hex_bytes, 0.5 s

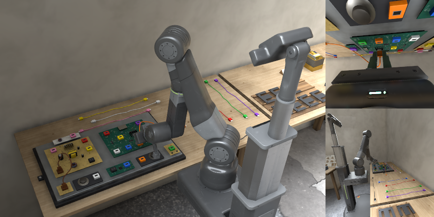R -73 1111 1256, -34 67 66, -88 2 -47, 15. Base. Camera 1206, 1 61 80, 100 -2 0

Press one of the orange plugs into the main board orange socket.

7ED7E5813800800800FFF800800800
